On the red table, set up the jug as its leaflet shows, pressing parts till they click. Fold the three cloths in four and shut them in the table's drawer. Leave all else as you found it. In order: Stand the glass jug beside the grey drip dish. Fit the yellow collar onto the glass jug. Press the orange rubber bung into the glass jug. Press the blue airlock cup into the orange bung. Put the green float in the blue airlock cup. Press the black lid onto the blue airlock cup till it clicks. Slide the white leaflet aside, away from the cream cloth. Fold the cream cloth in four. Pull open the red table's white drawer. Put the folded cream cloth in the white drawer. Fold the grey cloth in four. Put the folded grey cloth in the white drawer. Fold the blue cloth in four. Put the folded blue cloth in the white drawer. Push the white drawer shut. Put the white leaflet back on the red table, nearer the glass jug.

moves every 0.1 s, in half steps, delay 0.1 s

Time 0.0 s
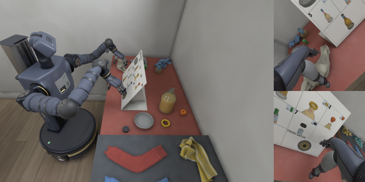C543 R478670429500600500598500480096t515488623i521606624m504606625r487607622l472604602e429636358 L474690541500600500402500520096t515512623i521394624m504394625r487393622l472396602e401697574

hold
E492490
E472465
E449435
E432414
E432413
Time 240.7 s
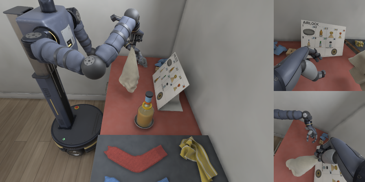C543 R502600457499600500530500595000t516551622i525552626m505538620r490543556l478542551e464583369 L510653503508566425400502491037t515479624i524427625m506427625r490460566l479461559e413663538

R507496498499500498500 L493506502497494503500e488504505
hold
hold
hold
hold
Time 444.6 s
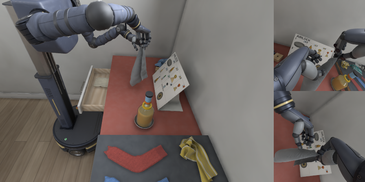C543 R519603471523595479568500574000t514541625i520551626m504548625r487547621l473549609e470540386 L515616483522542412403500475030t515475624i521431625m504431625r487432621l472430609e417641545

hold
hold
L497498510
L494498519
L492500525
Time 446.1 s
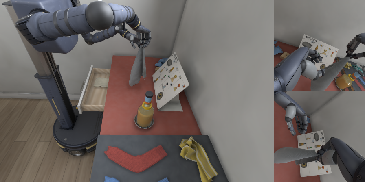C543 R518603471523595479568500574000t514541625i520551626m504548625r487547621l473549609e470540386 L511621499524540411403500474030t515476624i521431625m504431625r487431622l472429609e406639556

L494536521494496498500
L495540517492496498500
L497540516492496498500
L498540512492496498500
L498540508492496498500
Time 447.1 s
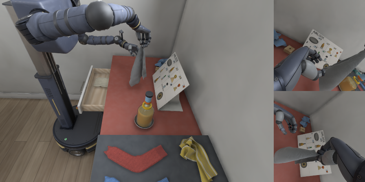C543 R518603471523595479568500574000t514541625i520551626m504548625r487547621l473549609e470540386 L510641506530527409405500468030t515476624i521431625m504431625r487431622l472429609e394640555

L502530494496498499500
L502530492496498499500
L502528492496498499500
L502524494496498499500
L502520494496498499500
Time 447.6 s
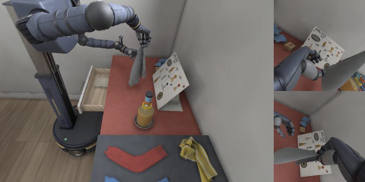C543 R518603471523595479568500574000t514541625i520551626m504548625r487547621l473549609e470540386 L510649504533523408406500466030t515476624i521431625m504431625r487431622l472429609e393642552

L501512496
hold
L500500500
hold
hold
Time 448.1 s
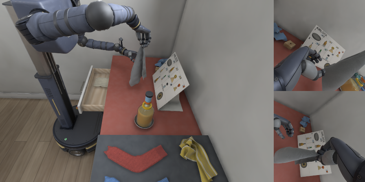C543 R518603471523595479568500574000t514541625i520551626m504548625r487547621l473549609e470540386 L511652503534521408406500465030t515476624i521431625m504431625r487431622l472429609e392642550

hold
hold
hold
hold
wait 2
R499500498500494500500
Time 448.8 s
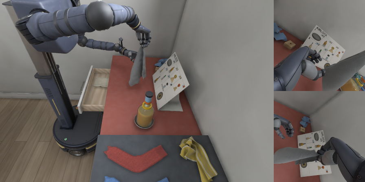C543 R518603471523595479568500574000t514541625i520551626m504548625r487547621l473549609e470540386 L511652503534521408406500465030t515476624i521431625m504431625r487431622l472429609e392642550

R499500498500488500500
R499500498500484500500
R499500498500482500500
R499500498500480500500e496500486
R496500499500480500500
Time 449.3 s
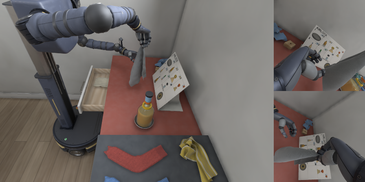C543 R518603470526595482558500582000t514541625i520551626m504548625r487547621l473549609e470541384 L511652503534521408406500465030t515476624i521431625m504431625r487431622l472429609e392642550

R497498497500480500500
R499500498502478501500
R499500498502476501500
R499500498500476500500
R497498497500476500500
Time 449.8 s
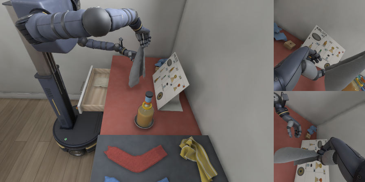C543 R518603470529595488539500592000t514541625i520551626m504548625r487547621l473549609e469543379 L511652503534521408406500465030t515476624i521431625m504431625r487431622l472429609e392642550

R496500499500476500500
R497500497500474500500
R497500497500474500500
R499500496500474500500
R499500498500472500500
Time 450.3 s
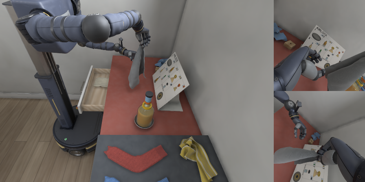C543 R517603469531595495517500599000t513541625i520550626m504548625r487547621l473549609e469547376 L511652503534521408406500465030t515476624i521431625m504431625r487431622l472429609e392642550

R499500498500472500500
R497500497499472502500
R497500497500472500500e502518499
R497500497500472500500
R499500498500474500500
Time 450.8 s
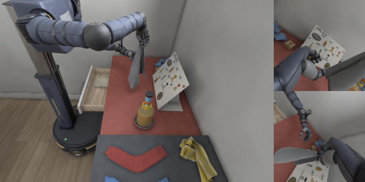C543 R517603469531595503490500600000t513541625i520550625m504548626r487547621l473549609e469553374 L511652503534521408406500465030t515476624i521431625m504431625r487431622l472429609e392642550

R499502498500474500500
R499500498500472500500
R497500497500472500500
R497500497500474500500
R499500498500474500500
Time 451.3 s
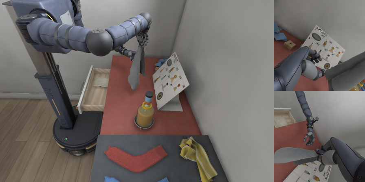C543 R516603469530595511466500594000t513541625i520550625m504548626r487547621l473549609e470559375 L511652503534521408406500465030t515476624i521431625m504431625r487431622l472429609e392642550

R499500498499474502500
R499500498499474502500e504502514
R499498498500476500500
R499498498500476500500
R499500498500476500500
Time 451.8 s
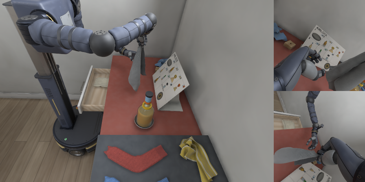C543 R516603468526595518444499583000t513541625i520549625m504548626r487547621l473549609e472562379 L511652503534521408406500465030t515476624i521431625m504431625r487431622l472429609e392643550

R499502498498478499500
R499500498498480499500
R498500499500480500500i500490496
R498500499500480500500
R499500498500482500500
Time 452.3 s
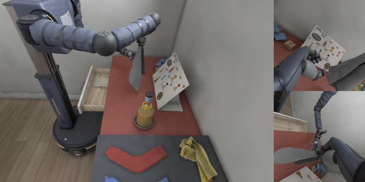C543 R515603468522595523429500570000t513541625i521549625m504549626r487547621l473549609e474564383 L511652503534521408406500465030t515476624i521431625m504431625r487431622l472429609e392643550

R501498498500484500500
R501500498500486500500
R500500500500492500500
hold
hold
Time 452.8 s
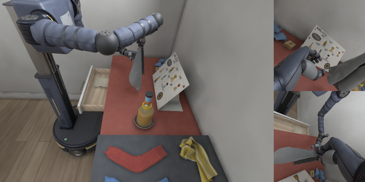C543 R515603468519595525421500561000t513541625i522549625m504549626r487547621l473549609e475564387 L511652503534521408406500465030t515476624i521431625m504431625r487431622l472429609e392643550

hold
hold
hold
hold
hold
hold
